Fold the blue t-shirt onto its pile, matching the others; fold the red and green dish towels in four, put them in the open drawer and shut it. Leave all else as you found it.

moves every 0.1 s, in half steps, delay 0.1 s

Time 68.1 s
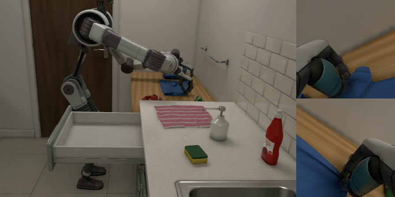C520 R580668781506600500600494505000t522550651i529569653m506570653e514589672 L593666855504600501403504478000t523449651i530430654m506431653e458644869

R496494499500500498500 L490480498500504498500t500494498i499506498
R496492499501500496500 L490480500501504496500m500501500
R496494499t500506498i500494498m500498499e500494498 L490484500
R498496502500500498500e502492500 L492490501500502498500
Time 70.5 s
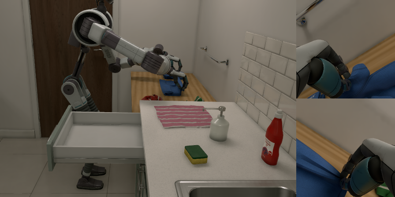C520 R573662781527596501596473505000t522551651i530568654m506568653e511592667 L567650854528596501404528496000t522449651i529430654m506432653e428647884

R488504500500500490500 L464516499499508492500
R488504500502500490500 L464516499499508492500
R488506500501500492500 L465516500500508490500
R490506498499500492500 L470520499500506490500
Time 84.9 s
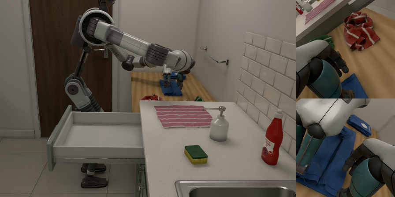C520 R569658781500600506495494600045t521525653i530591655m506591654e517578659 L541659784500600502495498600046t522475653i530409655m506409654e461638874

R497500431500510500500 L500500442500508500500 B503505524
R496500432500508500500e468484449 L497498441500508500500 B503505523
R497500434500508500500 L497500443500508500500e521506459 B503504523
R498500438500508500500 L499500447500508500500 B503504522
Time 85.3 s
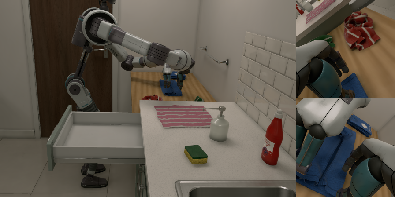C520 R569658781500600505495495600045t521525653i530591655m506591654e519576659 L540660784500600502495498600046t522475653i530409655m506409654e460639873

R497502442499508502500 L499502449500508500500 B503504520
R498500446500508500500 L500500453501508498500 B503504519
R499498451500508500500 L500498458500508500500 B502504517
R498500454500506500500 L498500463500506500500 B502503516
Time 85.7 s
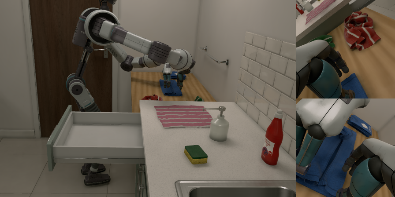C520 R569658781500600506495494600045t521525653i530591655m506591654e520574659 L541660784500600502495498600046t522475653i530409655m506409654e459639871

R497500462500504500500 L497500467500506500500 B502503513
R498500470500504500500 L499500472 B502502511
R502500476499504502500 L503500479500504500500 B501502509
R501500482e494490490 L500500484 B501501507
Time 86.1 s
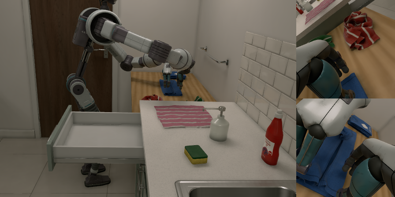C520 R569658782500600505495495600045t521525653i530591655m506591654e521573659 L540660784500600502495498600046t522475653i530409655m506409654e458639871

R500500488500502500500 L499500490
hold
hold
hold
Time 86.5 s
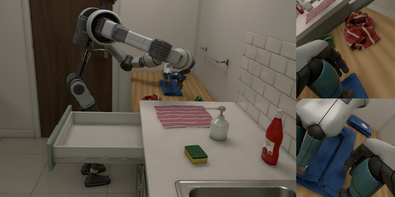C520 R569658781500600505495495600045t521525653i530591655m506591654e521571659 L541660784500600502495498600046t522475653i530409655m506409654e458639871

hold
hold
L500500500 E492501
E475501
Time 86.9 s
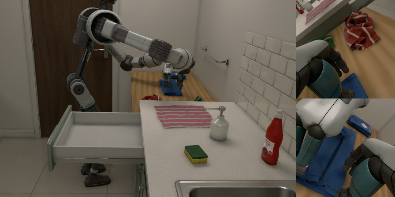C520 R569658781500600505495495600045t521525653i530591655m506591654e521571659 L541660784500600502495498600046t522475653i530409655m506409654e458639870

E460500
E460500
hold
hold
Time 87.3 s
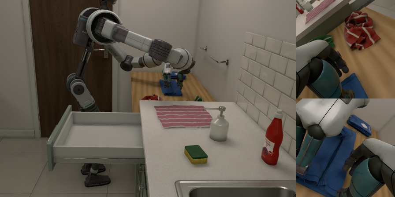C520 R569658781500600505495495600045t521525653i530591655m506591654e521571659 L541660784500600502495498600046t522475653i530409655m506409654e458639870

hold
hold
hold
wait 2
L500494530496500501500
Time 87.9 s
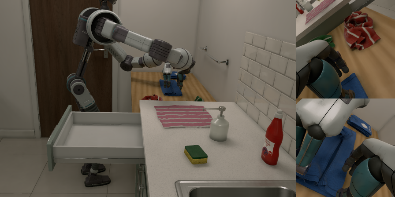C520 R569658781500600505495495600045t521525653i530591655m506591654e521571659 L541660784500600502495498600046t522475653i530409655m506409654e458639870

L502490560492500499500
L503488575490500498500
L501488575487500500500
L501488573487500500500
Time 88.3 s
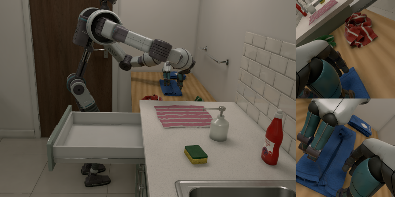C520 R569658781500600505495495600045t521525653i530591655m506591654e521571659 L541658793500600497495503600046t522475653i530409655m506409654e454639877

L502490571489500500500
L504488572491500501500
L506488572491500501500
L516498578489500500500
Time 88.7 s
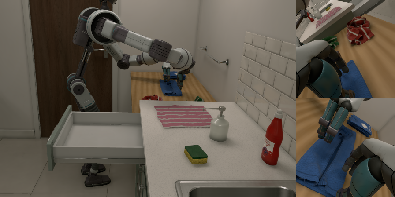C520 R569658781500600505495495600045t521525653i530591655m506591654e521571659 L541655808501599489495511599046t522475653i530409655m506409654e449638885

L528506580487500500500
L537510581490500498500
L539510582490500498500
L539510582489500500500
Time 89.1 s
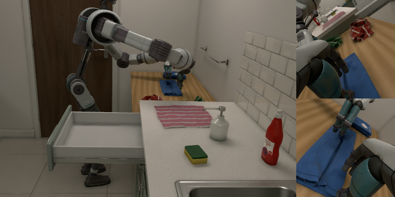C520 R569658781500600505495495600045t521525653i530591655m506591654e521571659 L546656825501598480495520598046t522475653i530409655m506409654e447636890

L538510584489500500500
L536510583490500498500
L534508576490500498500
L521506548
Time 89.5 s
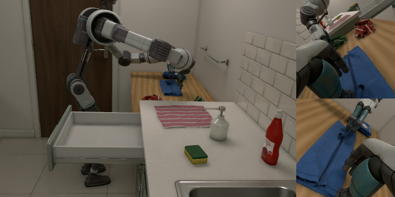C520 R569658781500600505495495600045t521525653i530591655m506591654e521571659 L554658842501596471495529596046t522475653i530409655m506409654e449632893

L509502516
hold
hold
hold
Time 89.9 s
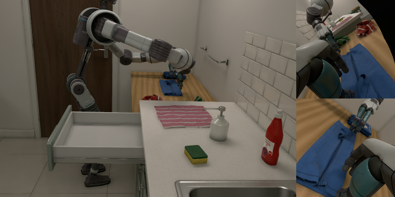C520 R569658781500600505495495600045t521525653i530591655m506591654e521571659 L557658849501595469495531595046t522475653i530409655m506409654e451630894

hold
L506512500
L511524498
L514530497
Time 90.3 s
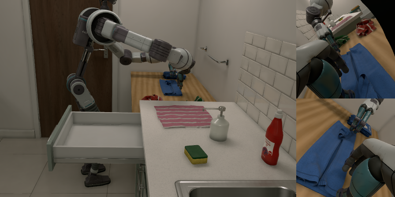C520 R569658781500600505495495600045t521525653i530591655m506591654e521571659 L558659849501595469495531595046t522475653i530409655m506409654e452630893

L514530497
L509526499
L500522500
L497520501
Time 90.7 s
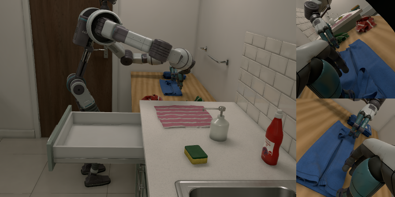C520 R569658781500600505495495600045t521525653i530591655m506591654e521571659 L560665848501595469495531595046t522475653i530409655m506409654e454630891

L496518501
L487512500
L479504499
L475500499
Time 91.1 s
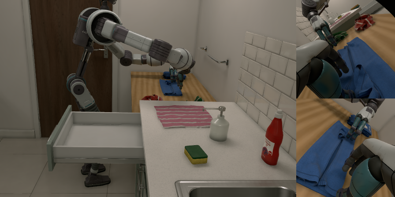C520 R569658781500600505495495600045t521525653i530591655m506591654e521571659 L559669848501595469495531595046t522475653i530409655m506409654e452632890

L473500499
L473500499
L475500499
L475500499
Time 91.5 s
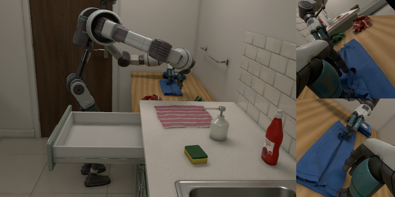C520 R569658781500600505495495600045t521525653i530591655m506591654e521571659 L553669848502595469495531595046t522475653i530409655m506409654e447634892

L475502498
L475500498
L475500499
L475500499
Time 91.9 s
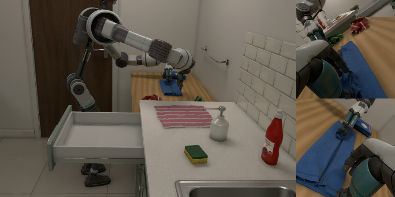C520 R569658781500600505495495600045t521525653i530591655m506591654e521571659 L548669847502595469495531595046t522475653i530409655m506409654e441637894

L477500500
L477502500
L477500500
L477500500
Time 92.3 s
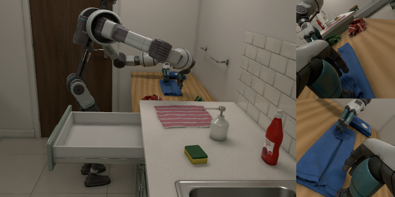C520 R569658781500600505495495600045t521525653i530591655m506591654e521571659 L543669847502595469495531595046t522475653i530409655m506409654e436638896

L477500500
L477500498
L477500498
L477500500
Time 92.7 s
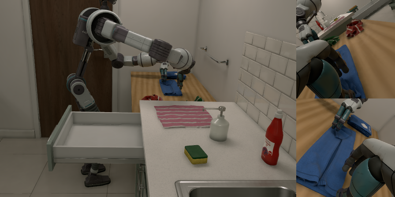C520 R569658781500600505495495600045t521525653i530591655m506591654e521571659 L538669847502595469495531595046t522475653i530409655m506409654e432640897

L476500502
L478494501
L479490499
L479486499
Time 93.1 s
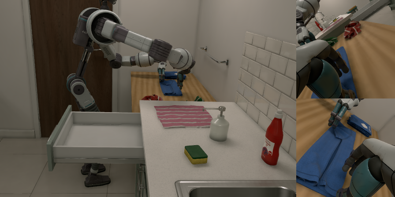C520 R569658781500600505495495600045t521525653i530591655m506591654e521571659 L533668847502595469495531595046t522475653i530409655m506409654e427641898

L479484499
L488474498
L499466496
L506460494
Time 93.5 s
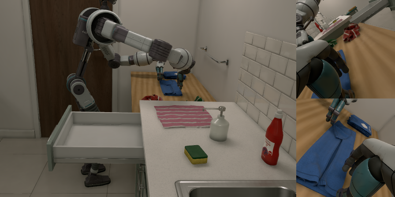C520 R569658781500600505495495600045t521525653i530591655m506591654e521571659 L529665847502595469495531595046t522475653i530409655m506409654e424641900

L505462493
L501476496
hold
L500500500
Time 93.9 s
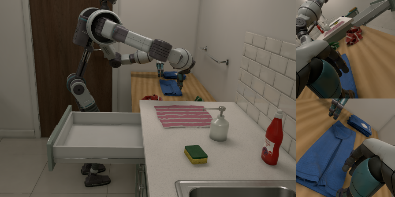C520 R569658781500600505495495600045t521525653i530591655m506591654e521571659 L530657846502595469495531595046t522475653i530409655m506409654e426639901

hold
L501500492
L507500458506500500500
L514500420515500501500
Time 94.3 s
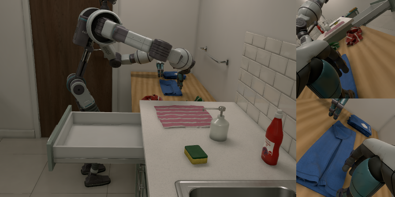C520 R569658781500600505495495600045t521525653i530591655m506591654e521571659 L530657845501595470495530595046t522475653i530409655m506409654e426639901

L517498400517500500500
L518498398517500500500
L517498400516500502500
L517496400516500502500
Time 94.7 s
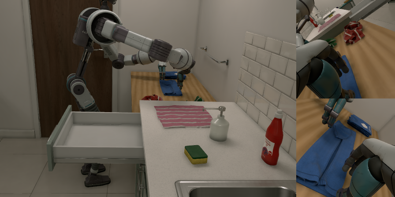C520 R569658781500600505495495600045t521525653i530591655m506591654e521571659 L534657824501598482495518598046t522475653i530409655m506409654e435640894

L515498399515500499500
L517498400515500499500
L515500399517500500500
L516500404515500499500
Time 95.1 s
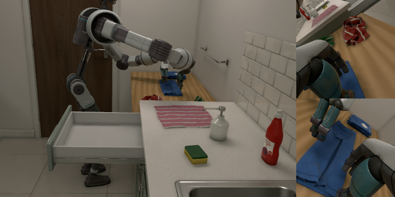C520 R569658781500600505495495600045t521525653i530591655m506591654e521571659 L537657804500600494495506600046t522475653i530409655m506409654e447640884

R499508502 L512510426509500499500
R499514504498500499500 L509520450
R498518506 L507528464
R499516508 L507528464
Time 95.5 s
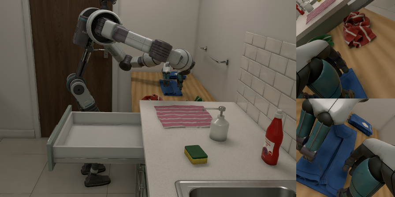C520 R569660782500600505495495600045t521525653i530591655m506591654e522572660 L540660789500600501495499600046t522475653i530409655m506409654e455639875

R498518506498500499500 L508528465
R499518504 L508526465
R501516503 L504522478
R499516502 L500520494
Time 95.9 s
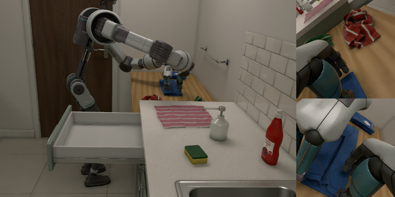C520 R569664783500600504495496600045t521525653i530591655m506591654e523574661 L541666782500600500495500600046t522475653i530409655m506409654e456641869

R499516502 L499516502
R500518500 L499516502
R501518498 L500518500
R501518498 L501518498
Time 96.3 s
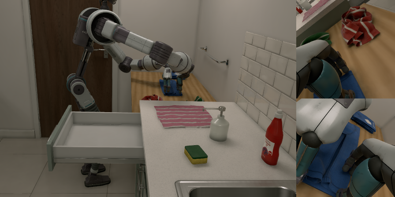C520 R569668783500600504495496600045t521525653i530591655m506591654e523575662 L541669782500600500495500600046t522475653i530409655m506409654e455642868

R500516500 L500516500
R499516502 L500516500
R499516502 L500518500
R500516500 L500516500
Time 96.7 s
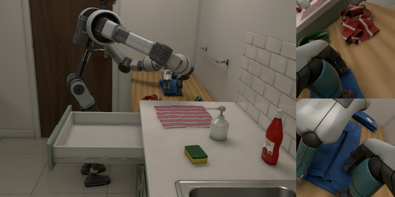C520 R569671783500600504495496600045t521525653i530591655m506591654e523577663 L541673781500600500495500600046t522475653i530409655m506409654e454643868

L500510500
hold
hold
R500504500
hold
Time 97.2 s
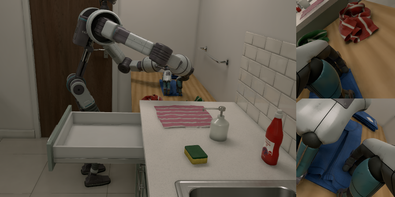C520 R569673783500600504495496600045t521526653i530591655m506591654e523578663 L541674781500600500495500600045t522475653i530409655m506409654e454643868

Rt501499500 Lt499500501i500501500m500500501
hold
R500504500 L502504501
R500506500t501501500i500498500m500498500 L502506501t500498500i500502500m500502500
Rt500503500m500499500e505494504 L501506503t500494499i500503500
R499506502t501508499i500495499m500498499 L501506504t501490498i500505499m500503499
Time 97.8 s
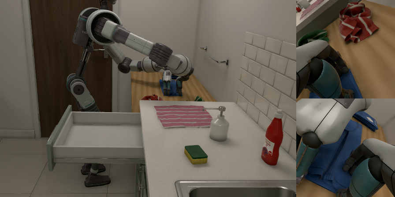C520 R568673783500600504495496600044t521525653i530590655m506590654e523578664 L541674781500600500495500600044t521474654i530410655m506410655e454643868

R501506504t501512498i500493499m500497499 L500506506t501486498i500507499m500504499
R501506504t501511498i500493498m500496499 L501506504t501489498i500507499m500504499
R501504503i500494499 L501506504t501492498m500504499
R501504503t500505499m500497500 L501504504t500494499i500505500m500504500
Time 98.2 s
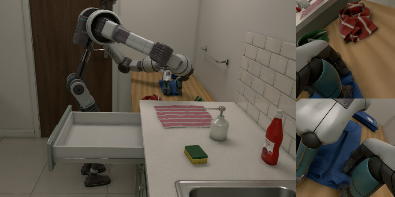C520 R568673784500600504495496600028t522537651i530584653m506586653e524577664 L541675782500600500495500600026t522462652i530417654m506414653e453643868

R501504503i500496500 L500504506i500504499
R501504503t500503500m500498500 L502504507t500496499m500503500
R501504503t500503500i500497500m500498500 L502504507t500496499i500504499m500503500
R501504503i500497500m500497500
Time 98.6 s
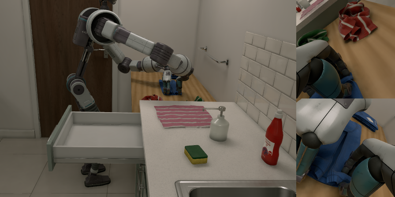C520 R568673785500600504495496600021t522540651i530580653m506583653e524578665 L541675783500600500495500600017t522457651i529421653m506418653e453643869

R501504503t500503500i500497500 L501504504
R501504503t500503500i500497500m500498501 L500504506t500498500i500502500m500502500
R501504503i500497500m500498501 L500504506t500497500i500502500
R501504503t500503499i500497499m500497500 L502504507i500503500
